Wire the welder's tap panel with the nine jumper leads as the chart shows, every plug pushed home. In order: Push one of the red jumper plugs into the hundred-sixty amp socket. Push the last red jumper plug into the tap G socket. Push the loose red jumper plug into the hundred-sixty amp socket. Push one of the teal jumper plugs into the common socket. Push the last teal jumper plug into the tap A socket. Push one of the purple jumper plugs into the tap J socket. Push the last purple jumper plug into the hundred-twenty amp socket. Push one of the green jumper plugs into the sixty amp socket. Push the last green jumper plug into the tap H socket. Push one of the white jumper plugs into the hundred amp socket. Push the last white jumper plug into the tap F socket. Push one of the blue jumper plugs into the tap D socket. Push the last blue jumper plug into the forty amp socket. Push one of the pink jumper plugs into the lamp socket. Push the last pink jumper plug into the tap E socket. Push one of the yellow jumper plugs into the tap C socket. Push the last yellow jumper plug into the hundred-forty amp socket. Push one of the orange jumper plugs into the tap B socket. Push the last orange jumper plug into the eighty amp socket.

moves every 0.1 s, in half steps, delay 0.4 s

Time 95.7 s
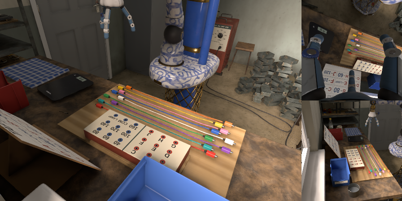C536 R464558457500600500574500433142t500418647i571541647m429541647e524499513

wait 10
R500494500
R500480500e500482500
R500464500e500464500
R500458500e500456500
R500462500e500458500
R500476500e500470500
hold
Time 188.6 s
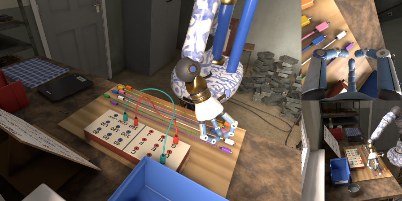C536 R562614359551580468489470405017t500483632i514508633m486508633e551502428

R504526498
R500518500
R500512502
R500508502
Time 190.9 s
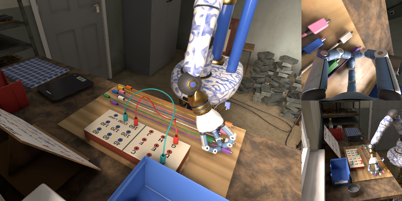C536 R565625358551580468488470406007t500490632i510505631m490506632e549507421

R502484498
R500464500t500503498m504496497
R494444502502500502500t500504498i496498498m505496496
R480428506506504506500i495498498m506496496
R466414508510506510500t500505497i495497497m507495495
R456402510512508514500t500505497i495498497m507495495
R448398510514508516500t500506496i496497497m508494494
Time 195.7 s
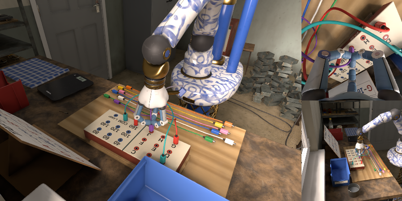C536 R505608367499600500471500404001t500491632i505503630m492506633e551506423

R502520500
R500522500
hold
hold
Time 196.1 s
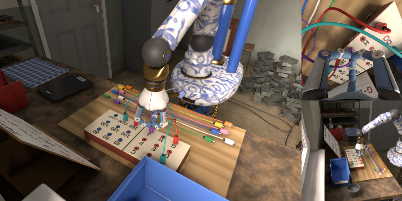C536 R505610367499600500471499404001t500491632i506503630m492507633e551507422

hold
hold
R502508500m510492493
R502500500t500504497i497498498m507494495
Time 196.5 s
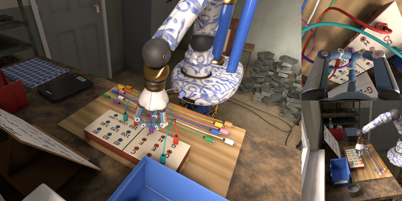C536 R505610367499600499471499404002t500491632i506504630m491507632e550507422

R500498500t500498499i503502501m500498498
R500498500t500493500i508504502m495501499
R500494500t500492501i509505503m494502500
R500486500m493503501
R502470500t500498501i503502501m497502501
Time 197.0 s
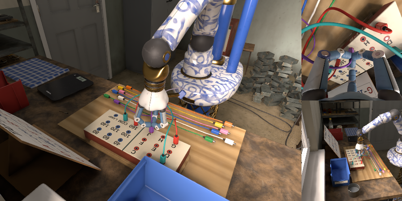C536 R505610367500600500471500404002t500491632i506503630m492507633e550507422

R504452496
R516432484502498500500
R524420478504492500500
R500422512514476504500
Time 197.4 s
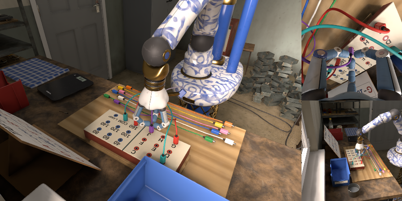C536 R505608367500600500471500404017t500483633i514508632m486508632e551505424

R464434558528458506500
R442454584532448508500m500499500
R438476592534446508500
R438494594534448508500e498492512
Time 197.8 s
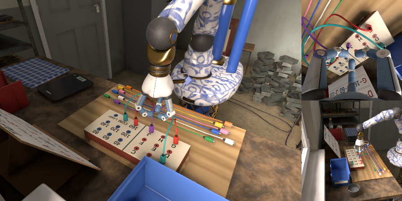C536 R509592365499600502476502403018t500483633i514508633m485509633e553502427

R436510594536448510500
R436530594536446510500
R438548594534446510500
R440566592532448510500
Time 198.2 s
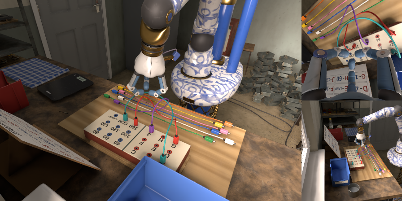C536 R496584383488597522513523404018t500483633i514508633m485508633e551500432

R446578584530452508500
R458584566524462508500
R472580546516474506500
R486566528510486504500
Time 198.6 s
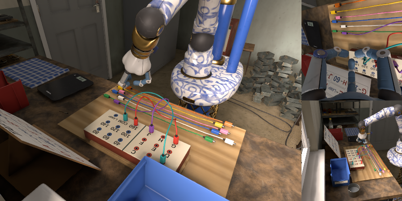C536 R480593406467587537548549428017t500483633i514508633m485508633e550499433

R494548512504494502500
R498530504
R500514502
hold
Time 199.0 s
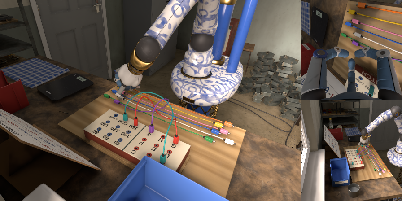C536 R473608416456580540559560445017t500483633i514508633m485508632e548503427

hold
R500500500
hold
hold
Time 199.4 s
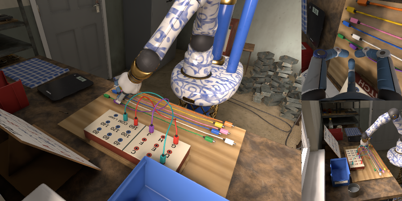C536 R472614417455580540559560447017t500483633i514508633m485508632e548505424

R492524508500498500500
R484546514500496500500
R486546512e490528472
R492536508
R496524504
R498518502
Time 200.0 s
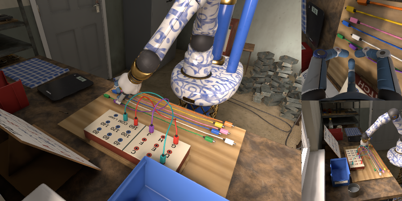C536 R471617418455580540560560447017t500483633i514508633m485508632e546508422

R500512500
R500508500
R500506500
Rm500501500
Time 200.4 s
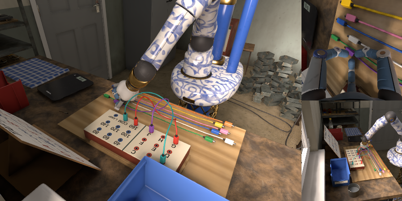C536 R469625419455580540560560448017t500483633i514508633m485508632e545512418

Ri500503502
Rm501502501
Rt500503500i498502502m503501501
Rt500505500i496500501m504499501
Rt500505500m505499500
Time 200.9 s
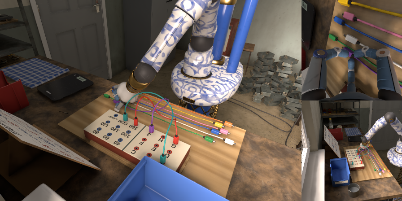C536 R470626419455580539560560447016t500483633i514506632m485507632e544512417

Ri495500500m506499499
Rt500500499i499502500m505498499
R496506500m505498500
Rt500503498i496500498m503498498
Rt500505498i494499498m504498497
Ri493499497m503498496
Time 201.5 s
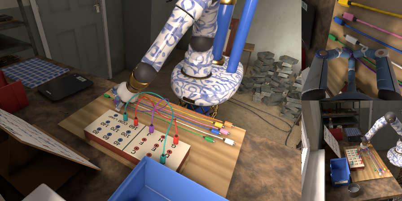C536 R470625419455580539560560448010t500487633i512506633m490506633e545512417

R498504502i495499498
Rt500503499
hold
hold
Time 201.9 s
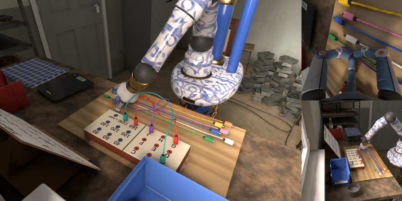C536 R469626419455580539560560448008t500487632i512505632m492505632e545512417

R498500502
R498496502
R498490502
R500482502t500503499i495498497m505498498
R500476500i494497496m506497497
R500474500t500503498i493497495m506497496
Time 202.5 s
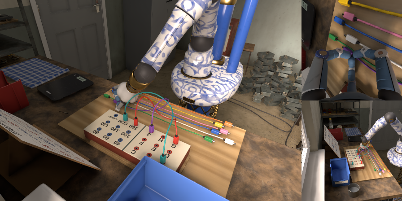C536 R469625419455580539560560448006t500489631i511506632m492505631e545512418

R500484500t500502500i494498497m505498497
Rt500503499i493498496m506497496
hold
Rm507497496
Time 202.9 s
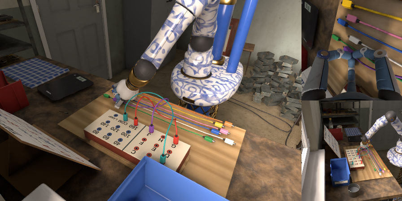C536 R469621419454580539560560448003t500491630i510504631m492504632e545509420

hold
R500494500
R500486500i493498496
R502470498
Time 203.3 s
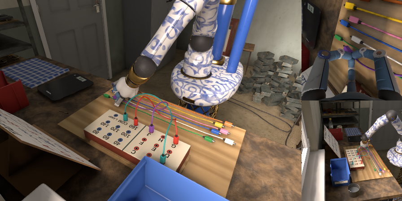C536 R469620419455580539560560448002t500492630i510504632m492504632e545509421

R502454496498498498500
R504436486496496492500t500503499
R506422472492492486500
R508414456488488480500t500504498i492497495m509496494
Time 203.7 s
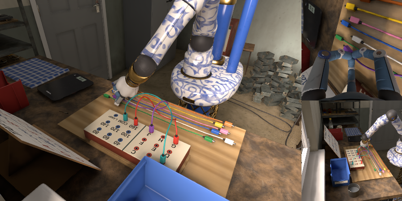C536 R469618419454580539560560448002t500493630i510504632m492504632e546507423

R512408444486484476500i490496493m510495493
R514418426484482472500t500505497i489495493m511494492
R518436410482482470500
R518460396482482470500
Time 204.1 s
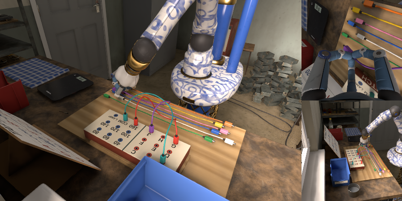C536 R471603414459585533567553448002t500493631i509504632m492504633e546498436

R520480390482482472500
R522508392480482470500
R520534400478484464500
R512556426478488462500
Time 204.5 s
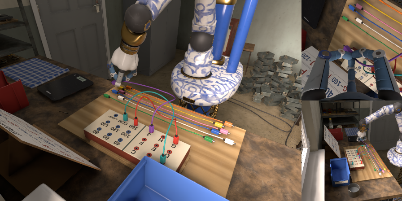C536 R475587397474595518582532453001t500493631i509503633m492503633e543497439

R502574462480494464500
R498570486484498472500e452534486
R498554496490500480500
R500536500494500488500
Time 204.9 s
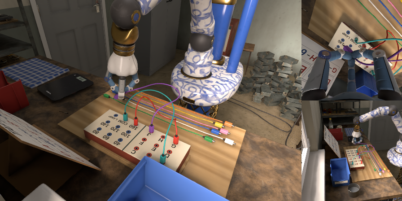C536 R480590375497600503592504461001t500493631i509503633m492503633e532506431

R500518502496500494500i491496493m510495493
R500506502t500504498i492497494m508496494
R500502500498500498500
hold
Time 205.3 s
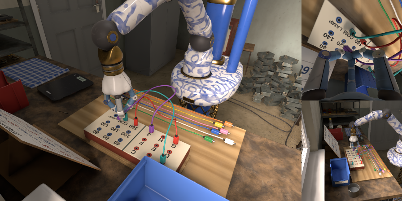C536 R481603371516599495592484463001t500493631i509503633m492503633e524512429

hold
hold
R502506504506500510500
R504512506510500518500
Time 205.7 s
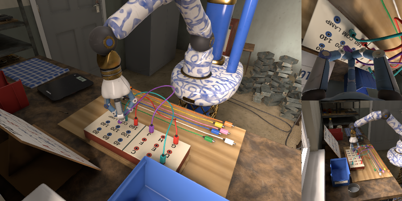C536 R481605371518598493591481464001t500493631i509503633m492504633e523512429

R504514500506500514500i491497494m509496494
R500514494502500506500t500505497i490496493m510495493
R498514492t500504498i492497494m509496494
R498510492
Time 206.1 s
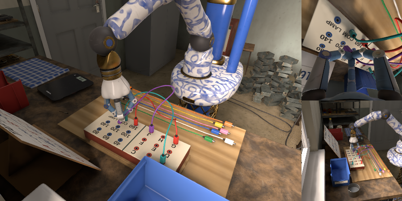C536 R481606372513599495592486463001t500493631i509503633m492504633e526511428

R496502498502500502500
R492498504502500504500
R488498506502500506500t500504497i490496493m510495493
R484496506502500506500t500505497m511494492
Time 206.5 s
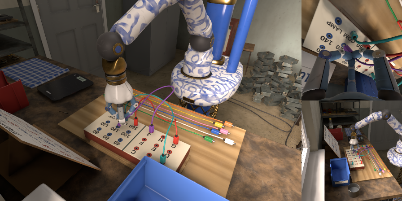C536 R481609370509600497593491463001t500493631i509504633m492504633e526512426

R482498506502500506500t500506496i488495492m512493491
R482500508502500508500
R484502508502500508500
R486504506
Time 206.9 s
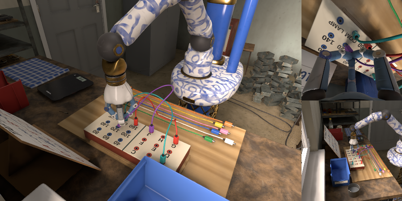C536 R479608371506600498593494463001t500494631i509504633m493504633e527512426

R490506504502500502500
R494512504502500502500
R496516502
R498518500
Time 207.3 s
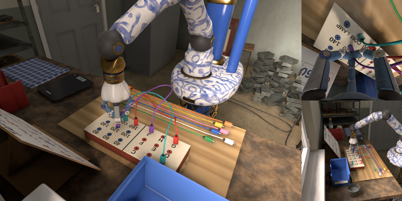C536 R476607372501600499593499463000t500494632i509504633m493504633e527512426

R498522500
R500526500
R500520502
R498522502
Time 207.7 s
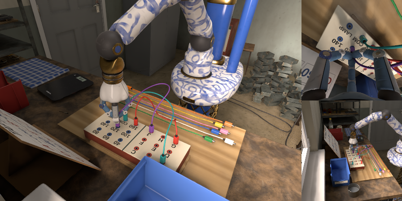C536 R475608373500600500593500463001t500494632i509504633m492504633e527512426

hold
hold
hold
R500510502t500505497i489496493m510494493
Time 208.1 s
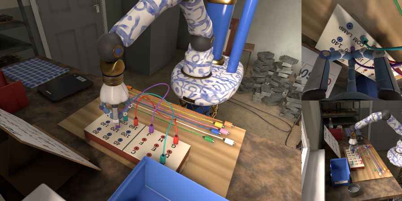C536 R475609372500600500593500463001t500494631i510504632m492504632e527513426

R500500502t500499499i495499497m504498497
R500498502t500492500i502503499m496503499
R500496502t500490501i505505500m493504500
R500492502m493505501
R500486500i505504501m495503501
R498472500i502501500m498501500
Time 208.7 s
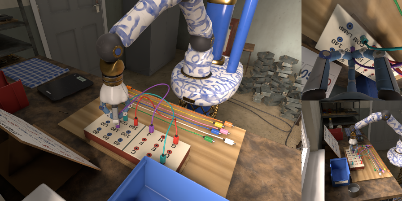C536 R475609373500600500593500463001t500493631i510504632m492504633e527513426

R490454504
R466440514
R444434524
R444432524
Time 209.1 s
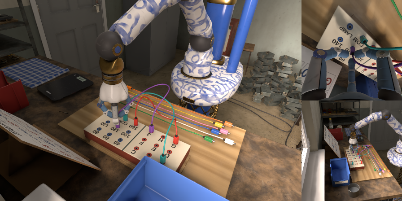C536 R475607373500600500593500463018t500484632i515508632m485508633e527511427

R458436518
R478450510
R494468502
R500486500
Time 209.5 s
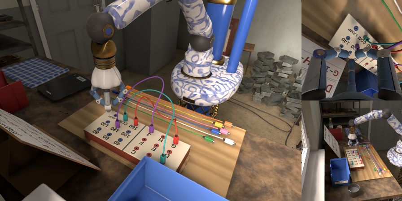C536 R466593376500600500593500463018t500483632i515508632m485508632e524511430

R500496500
hold
hold
hold
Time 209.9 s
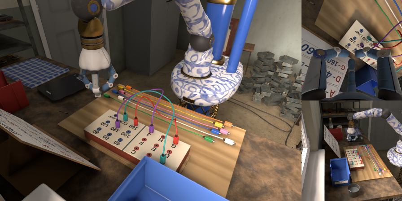C536 R462584378500600500593500463018t500483632i515508632m485508632e523511431

R500502522504502508500
R500506548508504516500
R500514576512508524500e552456524
R498526594516510530500e560456526
